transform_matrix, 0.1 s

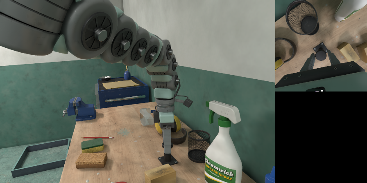R 496 415 67, 0 0 -100, -12 -99 0, 51. Base. Camera 379 -201 434, 3 97 -23, 100 -5 -7
matrix: 0.993 -0.121 0.003 0.496 -0.121 -0.993 -0.002 0.415 0.004 0.001 -1.000 0.067; gripper: 0.051
base: 0.000 0.000 0.000

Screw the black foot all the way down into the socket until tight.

matrix: 0.933 0.361 -0.001 0.496 0.361 -0.933 0.004 0.416 0.000 -0.004 -1.000 0.068
